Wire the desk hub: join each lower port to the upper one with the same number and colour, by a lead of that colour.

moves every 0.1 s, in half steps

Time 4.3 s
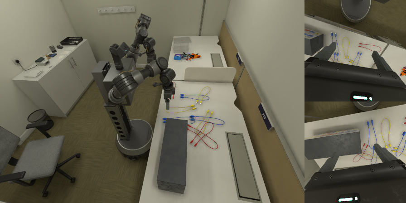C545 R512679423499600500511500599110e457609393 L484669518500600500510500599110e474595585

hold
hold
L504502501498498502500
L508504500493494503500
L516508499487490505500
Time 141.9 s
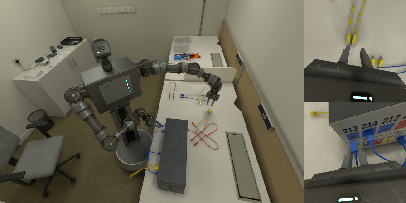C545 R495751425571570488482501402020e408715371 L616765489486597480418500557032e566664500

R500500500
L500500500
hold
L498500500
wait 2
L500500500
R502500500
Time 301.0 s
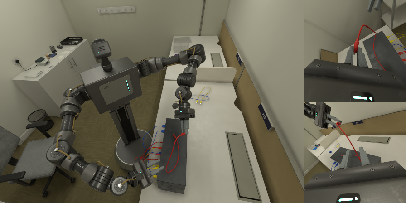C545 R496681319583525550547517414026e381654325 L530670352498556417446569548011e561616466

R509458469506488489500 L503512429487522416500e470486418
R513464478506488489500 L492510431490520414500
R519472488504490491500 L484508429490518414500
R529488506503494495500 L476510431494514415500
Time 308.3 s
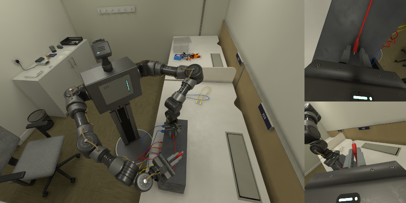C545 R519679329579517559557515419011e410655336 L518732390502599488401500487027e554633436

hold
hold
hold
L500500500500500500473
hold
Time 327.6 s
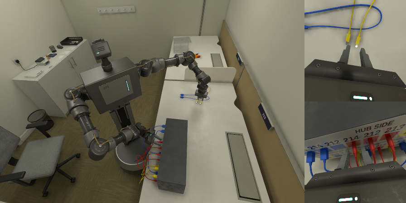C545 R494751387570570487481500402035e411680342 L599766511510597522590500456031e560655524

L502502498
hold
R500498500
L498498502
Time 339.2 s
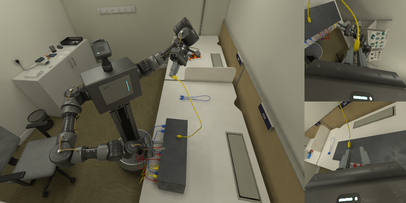C545 R499701355580549534517535408029e382657325 L516610403459562433449423461013e556604504

R521432439519482488500 L515648448475542425500e516520473
R516434442516482491500 L521630441479546426500e512510452
R512436445514484491500 L523612438483546427500e508500442
R508438451514484493500 L528596436485546425500
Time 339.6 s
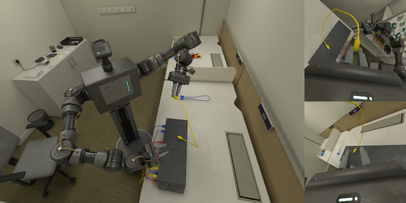C545 R504686342578538550532545417029e386653326 L519640391472569433408460496013e559606496

R506442454514486493500 L532586437485548425500
R505444458511486494500 L534572434487548426500
R502450460509488494500 L537560432489548426500
R502450460509488496500 L533546429491548425500e486478423
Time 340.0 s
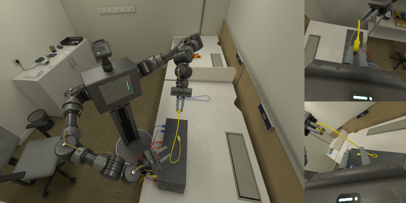C545 R505675333574530560541550424029e393648328 L525655379486574434405508529013e559605483

R500452461509488496500 L529540431493548425500
R499452465509488498500 L524530427496548423500
R500458471507488497500 L520522426498546424500
R506462481507490497500 L514516423498546424500
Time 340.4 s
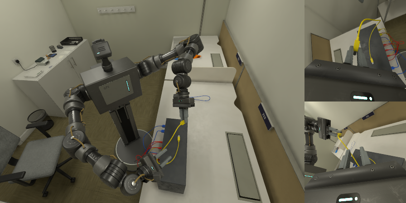C545 R504667327570525566547553430029e403643332 L530661367500575433429547552013e555601467

R512472492504492499500 L507514420498544424500e457476411
R524488513502494498500 L497514416500544422500e449474405
R532502533 L487512417502540423500
R534512540 L478512430500530434500
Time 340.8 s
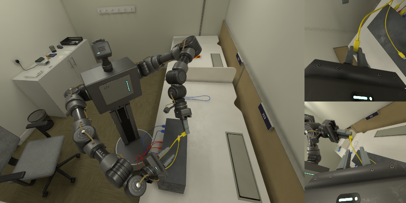C545 R508663327567523571552554434029e412642336 L531664352517570431478571567013e545596449

R531510535 L477510446499520449500
R522506523 L484508470498510471500
L494502489499504487500
L502500500498500498500
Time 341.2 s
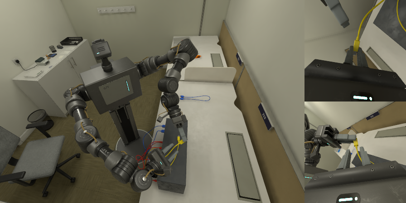C545 R513665332567522571552554434029e414643337 L527666343529563428509573567013e539595439

hold
hold
hold
hold
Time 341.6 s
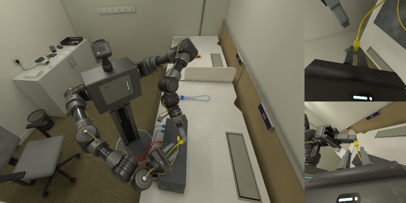C545 R513665333567522571552554434029e414643337 L528666343529563428509574567013e539595439

R498500500
hold
hold
R514506513502500502500
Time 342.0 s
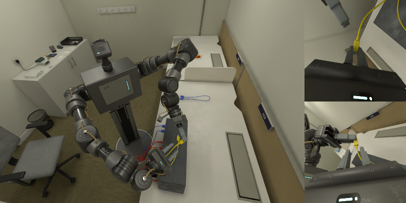C545 R513665333567522571552554434029e413643337 L528666343529563428508574567013e539595439

R527512528
R538518541
R540518541
R537514538 L500500502
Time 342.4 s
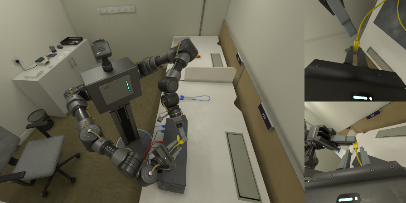C545 R519667339567523571551555434029e418645340 L528666343529563428508574567013e539595439

R528510531
R517504518
hold
hold
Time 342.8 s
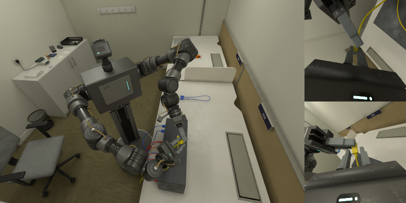C545 R523669343567523571551555434029e420646342 L528666343529563428508574567013e539595439

hold
R498500500500502500472
hold
hold
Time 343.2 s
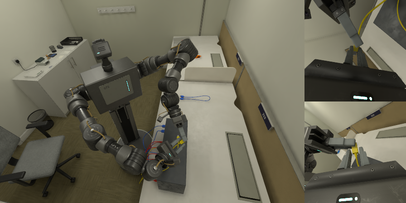C545 R523669343567523570551555434018e419646341 L528666343529563428508574567013e539595439

hold
hold
hold
hold
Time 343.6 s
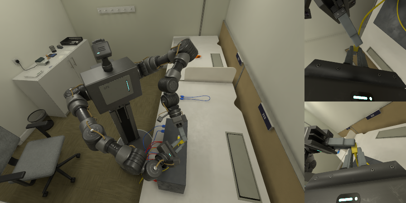C545 R523669343568523570551555433015e419646341 L528666343529563428508574567013e539595439

hold
hold
hold
R502498502
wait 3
L498500500500500500518
hold
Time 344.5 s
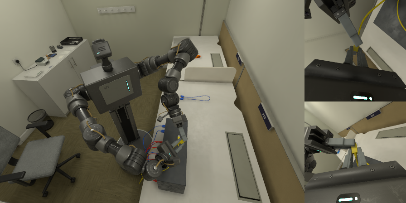C545 R523669343567523570551555434015e419646341 L528666343529563428508574567013e539595440

hold
hold
hold
hold
L496492509
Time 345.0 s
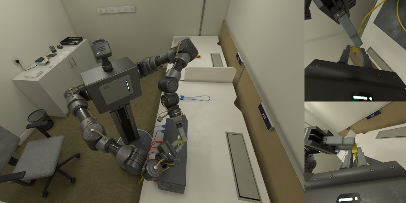C545 R523669343567523570551555434015e420646341 L527666343529563428508574567031e539595439

L491478525
L489472541503494507500
L493482552508482518500
L505508554515468528500
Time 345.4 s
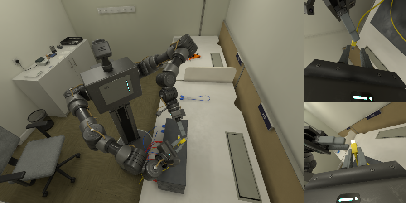C545 R523669343567523570551555434015e420646341 L526662351529567432498572570031e538591444

L520538551517458536500
L530562551518452539500e511512498
L536574553516450540500e518522500
L533576558514450538500
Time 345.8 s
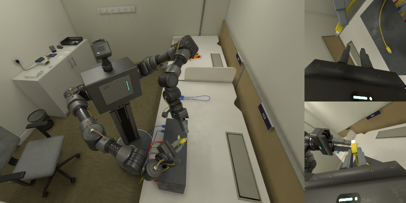C545 R523669343567523570551555434015e420646341 L531672359529579447464561571031e540592444

L525578565514450538500
L516576569513450537500
L509572571511448537500
L501570574509448537500
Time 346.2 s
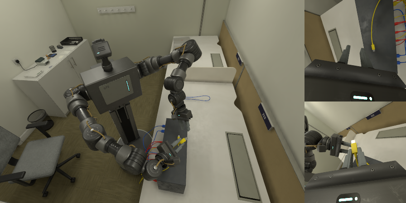C545 R523669343567523570551555433015e420646341 L535688374522591465425539554031e547600446

L492566578509448537500
L479560579507450536500e534534534
L467556581505450536500e533534538
L464560562504458531500e531540527
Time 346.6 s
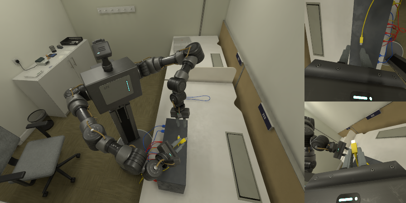C545 R523669343567523570551555434015e420646341 L530700389510596473405517526031e553607453

L473570533503468525500e527550508
L487572505501482516500e517550489
L494566489
L499544487500498502500
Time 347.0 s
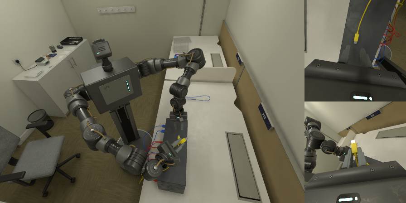C545 R523669343567523570551555433015e420646341 L528713390503597475401507515031e557616452

L499522494
hold
hold
hold
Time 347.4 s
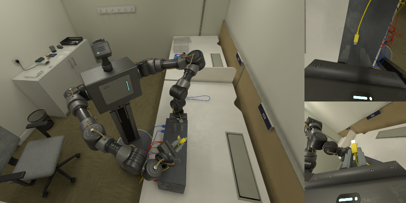C545 R523669343567523570551555433015e420646341 L528715390504597475401507515031e557618451

L500504498
L501522494501500504500
L500542492500500508500
L501560488501500513500
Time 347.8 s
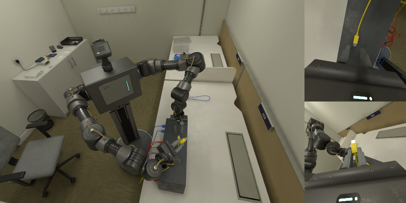C545 R523669343567523570551555434015e420646341 L528718389501597475401505515031e558621450

R500500500 L501566486500500510500
L501562486501500506500
L498548489
L497526493
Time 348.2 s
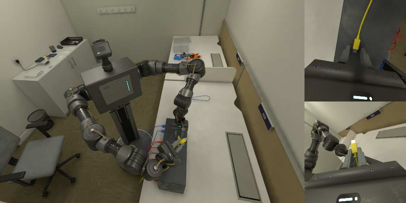C545 R523669343567523570551555434015e419646341 L528731386496597476401500515031e559631447

L497510497
hold
hold
hold
L500498500500500500469
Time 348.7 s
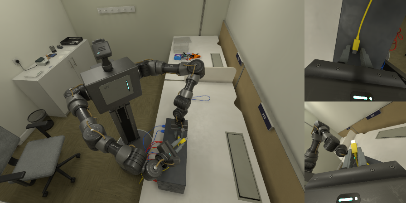C545 R523669343567523570551555433015e419646341 L527731386496597476401500515031e559632447

hold
hold
L500500500
hold
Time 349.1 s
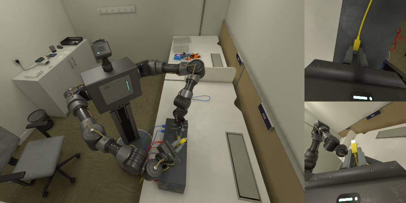C545 R523669343567523570551555434015e419646341 L528731386496597476401500515015e559632447

hold
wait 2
R498510498500502502500 L500478500
R497520495497506503500 L500452500
R495532493494512507500 L500426500e495446515
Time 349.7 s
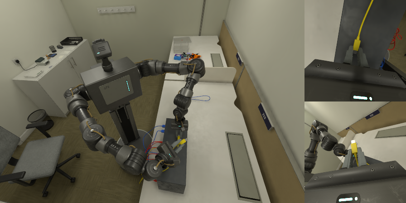C545 R523671343568524569549555433015e419647341 L528728386496597475401500515015e559629448

R493538492490516508500 L495418497500500502500e492442517
R492544488487520512500 L474424478497492514500e494458511
R492548488487524514500 L448438456494484527500e496482501
R492552488485526515500 L428454436490478537500e498506489
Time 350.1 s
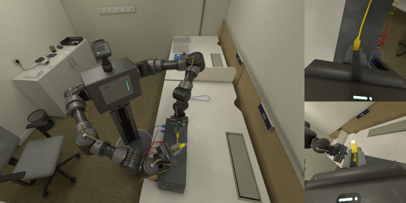C545 R522679341574534558536553423015e411648336 L523713382490596473401492510015e558621450

R492556488485528515500 L415466427485476540500e499522484
R490552488483526515500 L409470428481476543500e503534486
R488548491485524515500 L408470433478476544500e508542493
R489544496487520514500 L414470445476478544500e510548500
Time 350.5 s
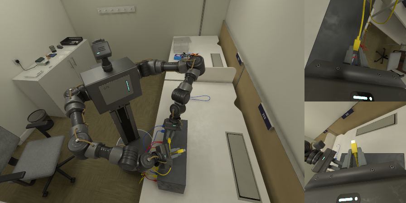C545 R520689338579547540517547413015e404649332 L506707369470587460406466497015e558626447

R490538498490516510500 L423472457479480543500
R492532498492512507500 L439476471482486535500
R495524497493508505500 L453482482488492526500
R497516497 L473488492493496515500
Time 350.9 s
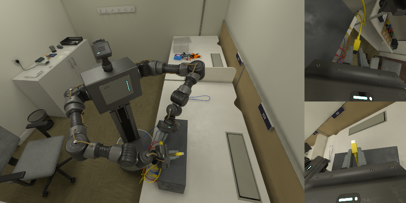C545 R519696338579553530507542409015e401651331 L494702362456573447417445493015e560634447

R498504500 L488494498
hold
R500498502
hold
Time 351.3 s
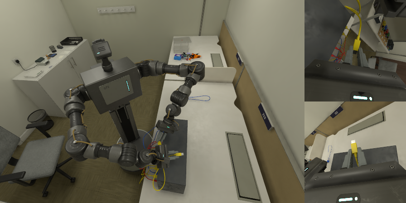C545 R518696338579554530506541409015e401651331 L492702362454571446419442493015e560635448

hold
hold
B494500501
B481500505
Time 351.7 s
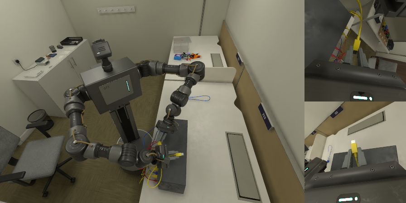C545 R518697338579554530506541409015e401651331 L492702362454571446419442493015e560635448

B466500511
B455499516
B455499517
B464499512
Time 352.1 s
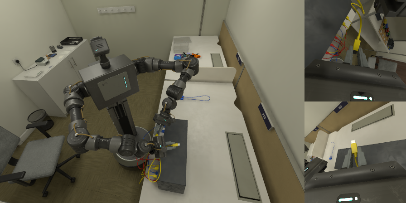C545 R514697356578553533510541409015e397651344 L488702379456571444419442490015e552635468

B481500506
B495500509
B501500522
R508510490 L508508490 B501500542
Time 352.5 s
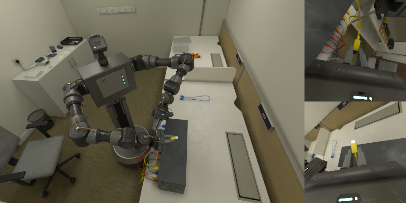C545 R515697363577553535513542410015e399651349 L488702385458571443419442487015e549635477

R503494513 B501500557
L499490522 B500500564
R498492518 B499500561
B499500550
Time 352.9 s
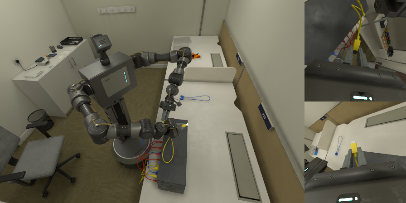C545 R535696388570554548528541413015e423651351 L504701405469570436423442474015e549635503

B500500533
R497504485 B501500513
R494500491 L495500495
R494496499
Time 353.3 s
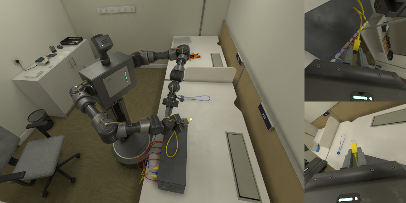C545 R541697394567554552533541415015e431651352 L509702409472571435424442469015e547635512

hold
hold
hold
hold
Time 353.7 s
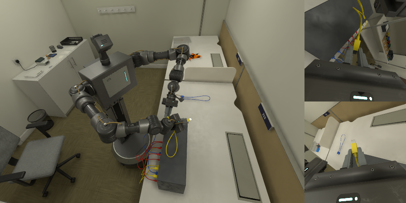C545 R540696394567553552533541415015e430651352 L508702409472571435424442469015e547635511

hold
hold
hold
hold
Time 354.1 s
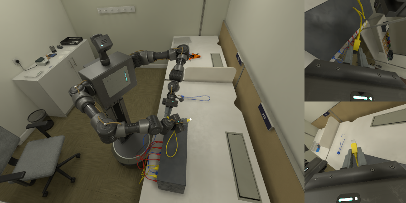C545 R540696394567553552533541415015e430651352 L508702409472571435424442469015e547635511

L504510519499498506500
L508522540495496513500
L510536570491492525500
L510542588487490532500
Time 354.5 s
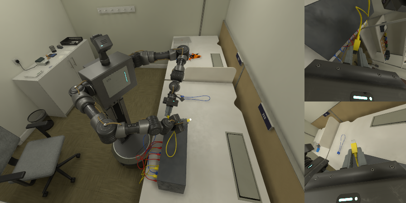C545 R540696394567553552533541415015e430651352 L509704414470568433428438469015e548641521

L504542605488490538500
R498496502500500498500 L497538612487492542500
R482484500506496491500 L488534616489496541500
R463468502512492480500 L479530618490500539500e462532623
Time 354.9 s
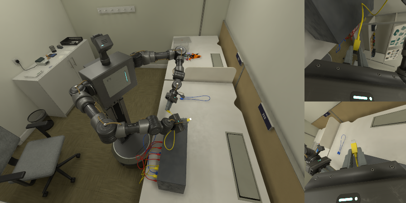C545 R539696395567552553534542416015e429651351 L509713437457551425451418471015e545654547

R440450506519486467500 L473526619491504535500
R425438509526480456500 L468522620493506533500
R414434510531478449500 L464520623496510530500
R410438518534478446500 L461516627498512528500
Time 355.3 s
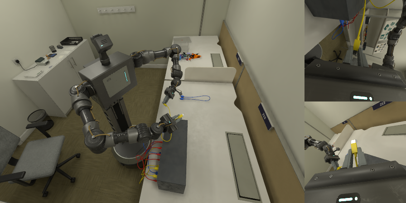C545 R526685396571525566554542427015e413661342 L504718460445537425470407477015e536657568

R404450527536482446500 L459516626501514525500
R398464538536484446500 L457514628501514523500
R395494551530494457500 L455512625502516521500
R397522562520504472500 L453512627504516519500
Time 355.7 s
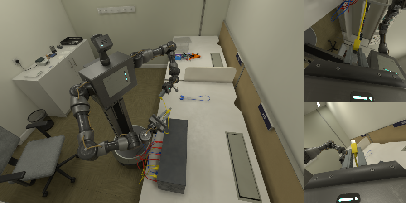C545 R510678401567491574572536440015e397680340 L497720481436528429481404479015e526655582

R411556571509518494500 L451512627506518518500
R429578573498526512500 L451510627507518514500
R450594571486532526500e461540512 L451510627507518514500
R464602566480536535500e481534514 L451510627508518512500
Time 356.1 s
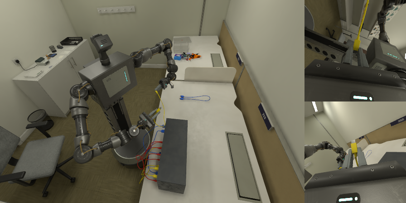C545 R494689415575487565564537433015e385692342 L488722505426523437489403477015e518652591

R471604557475538540500 L450510628510518512500
R477602552472538543500 L451510625510516510500
R480600545468538546500 L452508619509516508500
R483598539465540548500 L456508609507514506500
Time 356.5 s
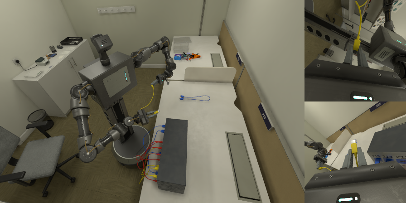C545 R489711427589521541532536412015e387700348 L477723532418520446495404472015e513649596

R485596532465540548500 L467506587507512506500e492502509
R487592524463540547500 L476506564505510503500
R488588518461540549500e588546586 L486504536
R489586512461538547500e594532585
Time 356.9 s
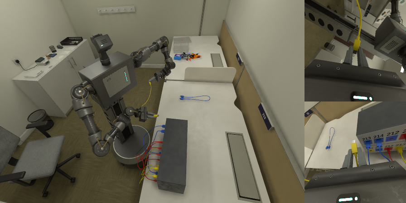C545 R486728433583555509499518402015e400711362 L472724546415520452495405470015e511648598

R497584503469532538500e579514564
R503592497478522528500 L502500498
R509598494489512514500
R511606494
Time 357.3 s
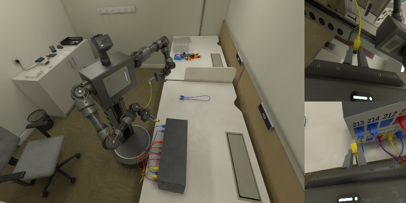C545 R486746433571570487481500402015e412712371 L472724546414520452495405470015e511648597

R515600487
R514594481e509490496
R512584472
R511574468
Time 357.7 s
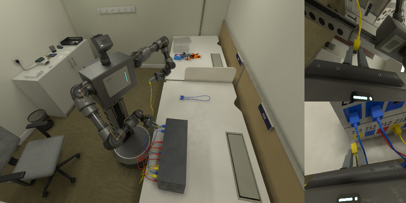C545 R489764429570570486481500402015e417708370 L472724546414520452495405469015e511648597

R516562471
R519552479
R514530491
hold
